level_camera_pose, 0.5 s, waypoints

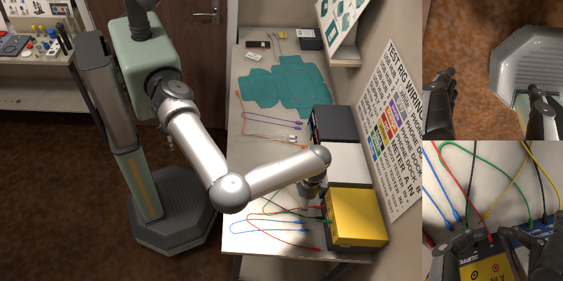R 316 1004 521, 13 98 13, 25 -16 96, 14, tips 0 -17 129, 23 102 129, 0 15 131, -23 103 129. L -288 1421 1127, 0 100 0, 36 0 -93, 126, tips 0 76 145, 23 -74 147, 0 -74 147, -23 -74 147. Base. Camera 1891, -2 79 62, 100 2 0
R579751380513598513525484596014t500500500i500500500m500500500r500500500 L428855532500600500536500407126t500500500i500500500m500500500r500500500 B500500500

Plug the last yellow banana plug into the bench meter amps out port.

R576746385519598512549480585014
